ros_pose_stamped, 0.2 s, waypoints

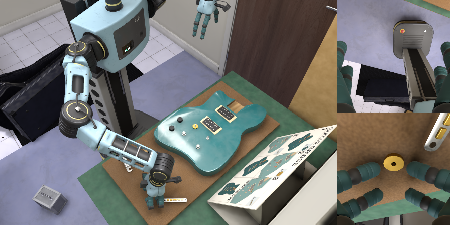R 485 -441 16, -18 -17 -97, 71 -71 -1, 26, tips 19 -21 109, 19 21 109, -19 21 109, -19 -21 109. L 350 216 300, 0 0 -100, 0 -100 0, 112, tips 19 66 131, 19 -66 131, -19 -66 131, -19 66 131. Base. Camera 765 -709 1016, -34 50 -80, 85 53 -3
right_pose: {position: {x: 0.4851, y: -0.4406, z: 0.0157}, orientation: {x: 0.917, y: 0.379, z: -0.119, w: 0.045}}
right_gripper: {position: 0.0263}
right_thumb: {thumb_x: 0.0186, thumb_y: -0.0214, thumb_z: 0.1088}
right_index: {index_x: 0.0186, index_y: 0.0211, index_z: 0.1095}
right_middle: {middle_x: -0.0186, middle_y: 0.0211, middle_z: 0.1088}
right_ring: {ring_x: -0.0186, ring_y: -0.0208, ring_z: 0.1088}
left_pose: {position: {x: 0.3502, y: 0.2161, z: 0.3000}, orientation: {x: 1.000, y: 0.001, z: -0.001, w: 0.000}}
left_gripper: {position: 0.1117}
left_thumb: {thumb_x: 0.0186, thumb_y: 0.0661, thumb_z: 0.1310}
left_index: {index_x: 0.0186, index_y: -0.0661, index_z: 0.1310}
left_middle: {middle_x: -0.0186, middle_y: -0.0661, middle_z: 0.1310}
left_ring: {ring_x: -0.0186, ring_y: 0.0661, ring_z: 0.1310}
base: {forward: 0.0000, left: 0.0000, turn_left: 0.000}

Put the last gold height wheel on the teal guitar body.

right_pose: {position: {x: 0.4849, y: -0.4406, z: 0.0128}, orientation: {x: 0.917, y: 0.379, z: -0.117, w: 0.045}}
right_gripper: {position: 0.0266}
right_thumb: {thumb_x: 0.0186, thumb_y: -0.0214, thumb_z: 0.1087}
right_index: {index_x: 0.0186, index_y: 0.0212, index_z: 0.1094}
right_middle: {middle_x: -0.0186, middle_y: 0.0211, middle_z: 0.1087}
right_ring: {ring_x: -0.0186, ring_y: -0.0205, ring_z: 0.1086}
left_pose: {position: {x: 0.3499, y: 0.2160, z: 0.3000}, orientation: {x: 1.000, y: 0.001, z: -0.001, w: 0.001}}
base: {forward: -0.0001, left: 0.0001, turn_left: 0.000}
